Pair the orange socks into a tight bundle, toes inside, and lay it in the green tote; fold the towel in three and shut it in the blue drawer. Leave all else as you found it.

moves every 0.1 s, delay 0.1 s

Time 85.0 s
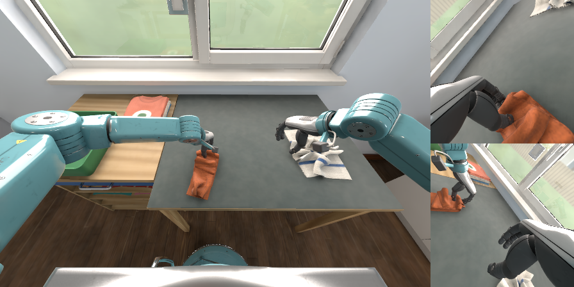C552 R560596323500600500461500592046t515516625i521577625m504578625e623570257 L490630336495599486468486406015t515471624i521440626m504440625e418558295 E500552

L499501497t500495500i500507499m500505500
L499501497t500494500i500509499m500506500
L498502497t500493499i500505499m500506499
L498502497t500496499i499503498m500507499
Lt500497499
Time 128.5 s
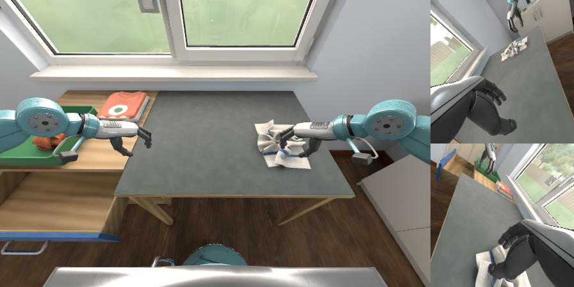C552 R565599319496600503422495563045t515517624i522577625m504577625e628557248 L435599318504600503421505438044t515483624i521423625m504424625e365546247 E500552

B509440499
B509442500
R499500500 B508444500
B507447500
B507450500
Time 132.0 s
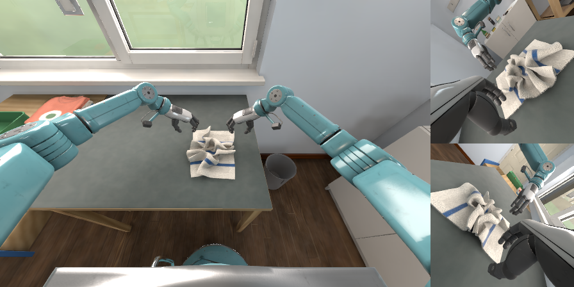C552 R524619360499599515401498510045t515517624i522577625m504577625e585574290 L468619361501599515401503490044t515483624i521423625m504424625e409561291 E500552

R481521517503494499500 L516521518503506501500
R489524509502497499500 L510525509
R494524503 L506524503
R497515500 L502516501
R499505500
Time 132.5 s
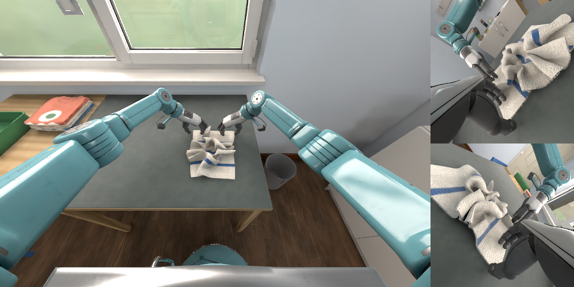C552 R516631366499598518400499502044t515517624i521576625m504577625e565572295 L475631367501598518400502498044t515483624i521424625m504424625e432565296 E500552

R500502500500500500500i500501500 L500501500
hold
hold
R500502500t500503500i500498501m500497500 L501501501t500497500i500502500m500503500
R498502501t500505500i500496500m500495500 L502501501t500494500i500505500m500505500
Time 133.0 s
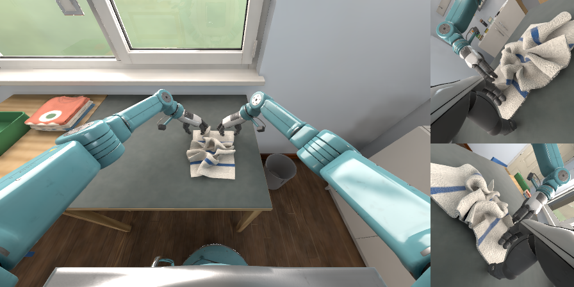C552 R516631366499598518400499502043t515517624i521575625m504576625e565572295 L475631368501598518400502498043t515483624i521425625m504424625e432566296 E500552

R497502501t500505500m500495500 L503501501m500505500
R498502501t500504500i500495500m500495500 L503502501t500495500i500505500m500505500
R498501500t500504500m500495500 L502501500t500496500i500505500m500505500
R498502500t500504500i500497501m500495500 L502501500t500496500i500504500m500505500
R498502500t500504500i500496500m500495500 L502502500t500496500i500504500m500505500
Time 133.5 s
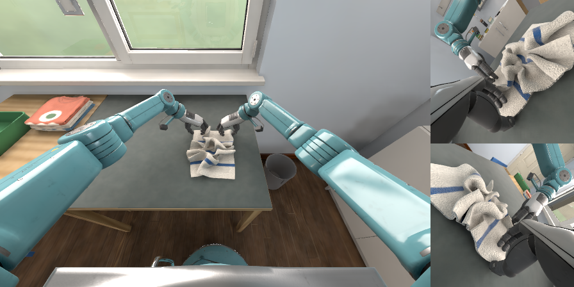C552 R514631366499598518400498501029t515523624i521568625m504568625e564572296 L477631367501598518400502498028t515475625i521431625m504432625e433566296 E500552

R498502500t500504500i500496500m500495500 L503502500t500495500i500505500m500505500
R498502501t500504500i500495500m500495500 L502502501t500495500i500505500m500505500
R498502501t500505500i500496500m500495500 L502501501t500495500i500504500m500505500
R498502500t500505500i500496500m500495500 L502502500t500495500i500505500m500505500
R498502500t500505500i500496500m500495500 L503502500t500495500i500505500m500505500
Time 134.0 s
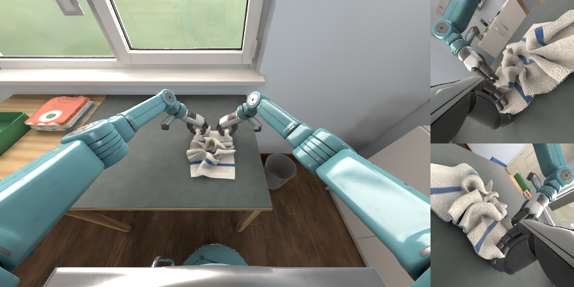C552 R513631366499598518400499501017t515529625i521561625m504560625e562571296 L478631368501598518400502498015t516469625i521437625m504440625e434566297 E500552

R498502500t500505500i500496500m500495500 L502502500t499495500i500505500m500505500
R498502500t500505500i500496501m500494500 L502502500t500494500i500505500m500505500
R499502500t500506499i500496500m500494499 L502502500t500494500i500506500m500506500
R499502500t500506499i500495500m500494499 L502502500t500494500i500506500m500506500
Rt500506500i500494500m500494500 Lt500493499i500507499m500506499
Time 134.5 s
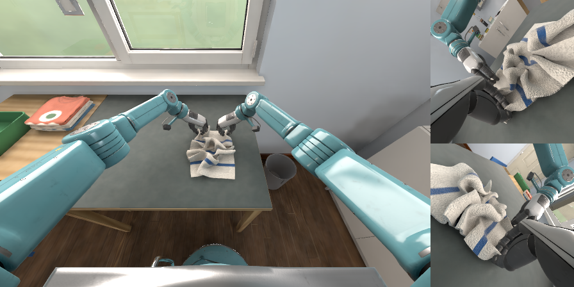C552 R511631366499598518400499502006t516534625i521556626m504554626e561571296 L480631368501598518400502498004t515464625i521443626m504446626e435565297 E500552

R500502500 L500502500t500493499i500507499m500507499
R501499500t500504499m500498499 L500499500t500495498i500506499m500503498
R501495500t502523492i499486494m501491495 L499495500t502478492i499513495m501508496
R503484500502500500500t504538482i497475488m501485492 L498483500502500500500t504461482i497523488m502514492
R503472499505500500500t506548473i496469482m501481489 L497471500505500500500t506451472i496530482m502517490
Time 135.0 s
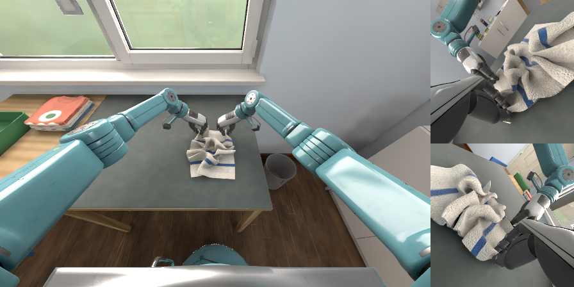C552 R511629366499598518400499502002t515534625i522551626m505552627e562571296 L480629367501598518400501498000t516463626i522447626m504450626e434565296 E500552

R504463498507500500500i496471483e530496498 L496462499507500500500e466484499
R504461499507500500500 L496462498507500500500
R503474500 L497475499
L499492499
Li495532482
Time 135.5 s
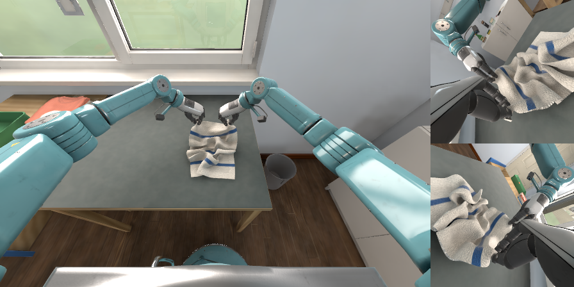C552 R513613366499596528400499502001t515535625i521550625m504552627e574569296 L478613368500596528400501498000t517460625i522446627m504453625e419559296 E500552

hold
L500500500
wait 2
L500500500
R500500499
hold
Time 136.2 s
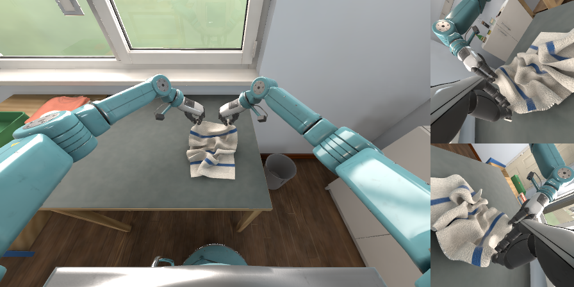C552 R513613366499596527400499501001t515535625i521550625m504552627e574569295 L478613367501596527400501498000t517460625i522446627m504453625e419559295 E500552

R502491493502500501500 L499491493502501500500
R504475480504500501500 L496475479505501499500
R506463469506499502500 L494462468506501498500
R506460464507499502500 L493458464506501498500
R506460465507499502500 L494459465507501498500e461481482
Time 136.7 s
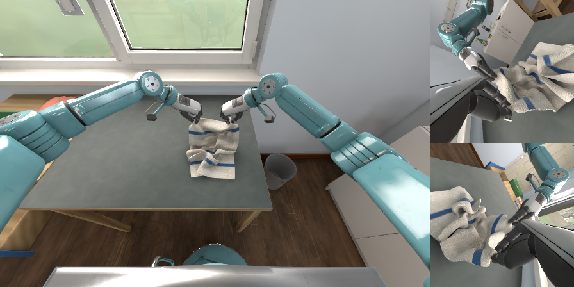C552 R515599355497593536400496501001t515535625i521550625m504552627e588570291 L476599356503594535400503499000t517460625i522445627m504453625e403554290 E500552

R505460466506499502500 L494460465507501498500e465480481
R505459466506499502500 L494459465506501497500
R505458467507499502500 L494459466506502498500
R504458468507499502500 L496458467507502499500
R503458470507499501500 L497458469508501499500
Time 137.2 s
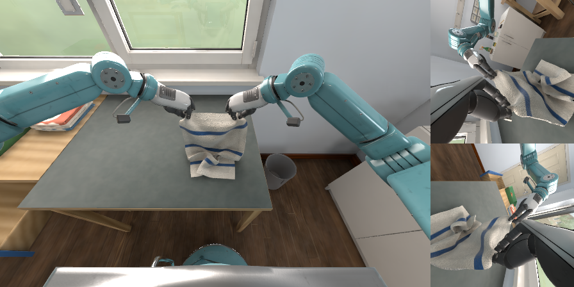C552 R518577337493588548400493498001t515535625i521550625m504552627e601566286 L474577338507588547400507502000t517460625i522445627m504453625e388545279 E500552

R502457471508500501500 L497457470508500499500
R502456471509500500500 L497456471508500499500
R501455472509500500500 L499455471509501499500e489479487
R500455473509499500500 L500455472510501500500
R500455473509500500500 L499455473510500500500
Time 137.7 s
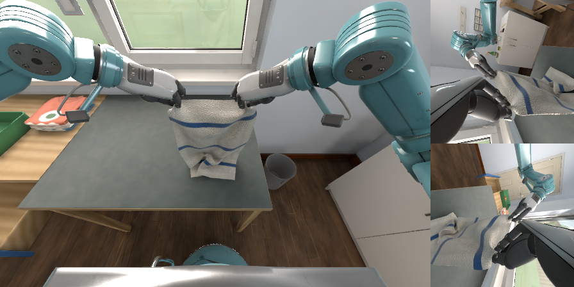C552 R519553323492578562400492497001t515535625i521550625m504552627e605555287 L473553323508578562400508504000t517460625i522445627m504453625e381535272 E500552

R500454473510500500500e499468507 L499455473509500500500
R499455473510500500500 L499455474509500500500
R499456474509500500500 L500456474510500500500
R500463479508500500500 L500464479509500500500
R500475488506500500500 L500475488506500500500
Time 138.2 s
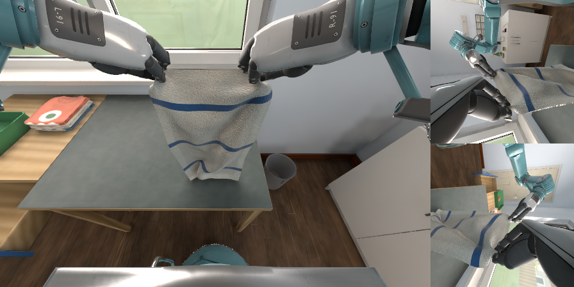C552 R519529309492566575400493496001t515535625i521550625m504552627e603538290 L473529310508566575400507505000t517460625i522445627m504453625e380525268 E500552

R500491501504499500500 L500491501503500500500
R500507514 L500508514
R500519525499500500500 L501519525499500500500e501510504
R500523532498500500500 L501523532498500500500e501513506
R501522536497500500500 L501521536498500500500e504513509
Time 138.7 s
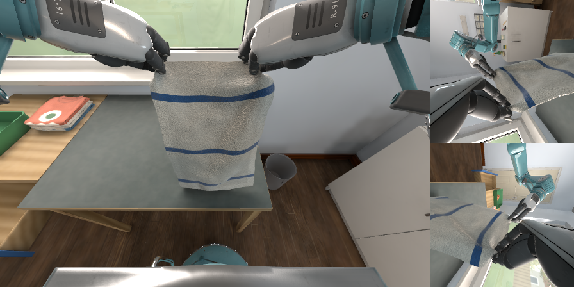C552 R518533317492565576400493495001t515535625i521550625m504552627e603543290 L473533318508565575400507505000t517460625i522445627m504453625e380527270 E500552

R501517540 L500517540498500500500e508511512
R501512543498500500500 L500512543498500500500e510509514
R500509544498500500500 L501508544498500500500e513506516
R500506545498500500500 L501506545498500500500
R501505545498500500500 L501505545498500500500
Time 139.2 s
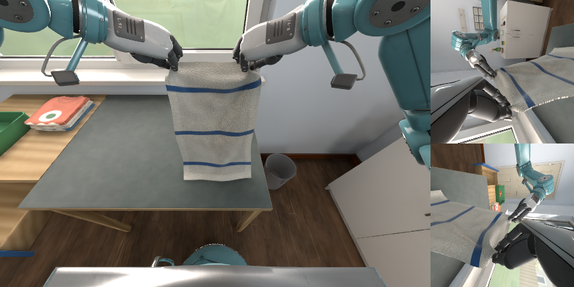C552 R518540340492568573400493495001t515535625i521550625m504552627e600549291 L473539341509568572400507505000t517460625i522445627m504453625e386532278 E500552

R501504535 L501505535
R500502517 L500503517
hold
hold
hold
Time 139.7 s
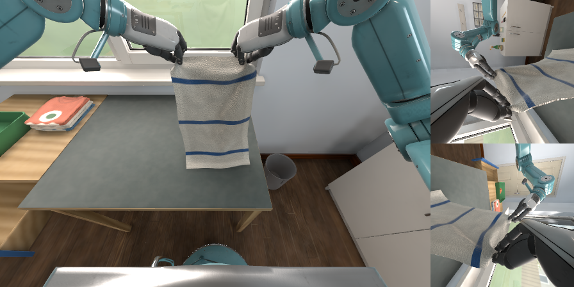C552 R519541350492569572400493495001t515535625i521550625m504552627e597549293 L473541350509569572400507505000t517460625i522445627m504453625e390533282 E500552

hold
hold
hold
hold
hold
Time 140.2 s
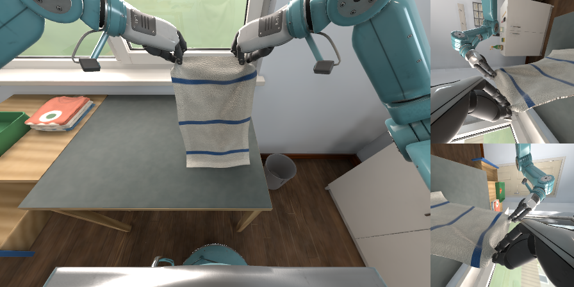C552 R519541350492569572400493495001t515535625i521550625m504552627e597549293 L473541350509569572400507505000t517460625i522445627m504453625e390533282 E500552

hold
hold
R502514504496500500500 L502513504496500500500
R504528508492500500500 L504528508492500500500
R505535510491500500500 L505535510491500500500
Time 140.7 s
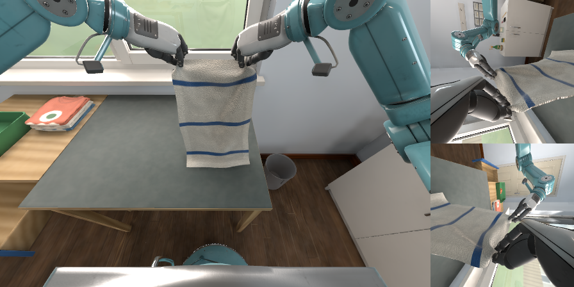C552 R519547351492573568400493496001t515535625i521550625m504552627e597552292 L474547351509573568400507505000t517460625i522445627m504453625e391535283 E500552

R504534509491500500500 L505534509492500500500
R504533508491500500500 L504533508491500501500e507509506
R504533506491500500500 L504533506491500501500e508508506
R502532493491500500500 L503531493491500500500e501509501
R500529478491500500500 L501529478490500500500
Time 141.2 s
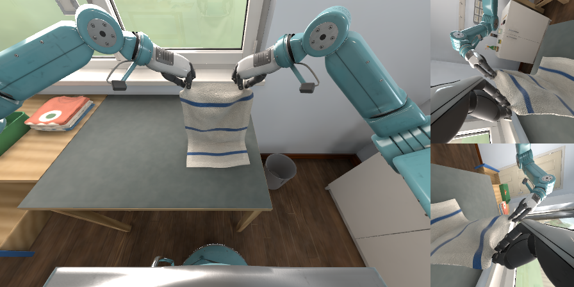C552 R521565353492583555400492497001t515535625i521550625m504552627e598559290 L476565353508583555400508503000t517460625i522445627m504453625e395541285 E500552

R500528470490500500500 L499527470490500500500
R500527470490500500500 L499527470490500500500
R500528470489500500500 L499529471490500500500
R499528470489500500500 L499529471490500501500
R499528470490500500500 L499528470490500501500
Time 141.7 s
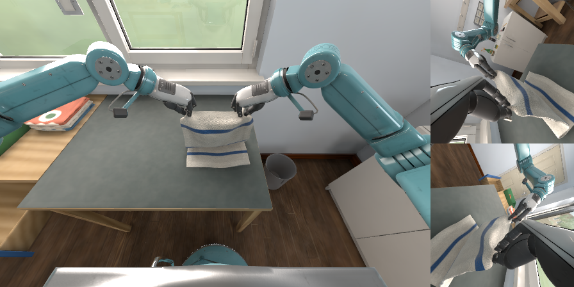C552 R521580336492592538400492499001t515535625i521550625m504552627e603566284 L476580336508592539400508502000t517460625i522445627m504453625e390546281 E500552

R500528471490500500500 L500528470490500500500
R500528471490500500500 L500528471490500500500
R499528471490500500500 L500528471489500500500e495507493
R500528471490500500500 L499529471489500500500
R500528474490500500500 L499528475490500500500
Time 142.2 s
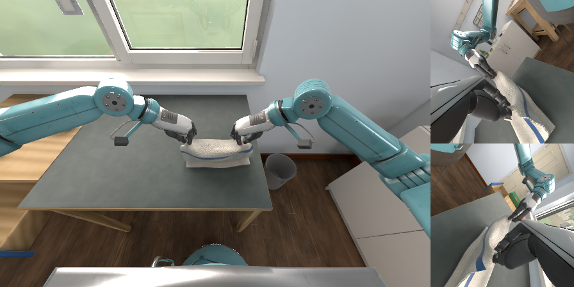C552 R521594321492597523400492500001t515535625i521550625m504552627e606572279 L476594321508597522400508500000t517460625i522445627m504453625e387551278 E500552

R500527495491500500500 L500526495492500500500
R500525518493500500500 L500525517494501500500
R500524529495499500500 L501525528495501500500
R500523530495500500500 L501523530495500500500
R500523529495500500500 L501523529495500501500
